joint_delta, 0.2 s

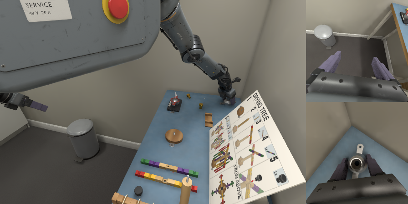R joints 12 43 127 24 22 -22 137, -6 -879 20, -11 -48 -87, -98 21 0, 57. L joints 36 33 -48 84 -61 -11 -138, 508 84 180, 13 -62 -77, -94 -33 11, 94. Torso joints 682. Camera -340 95 587, 64 -56 -53, -67 -74 -3

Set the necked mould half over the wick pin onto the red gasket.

R521486492543507481482490 L501500500499500500500500
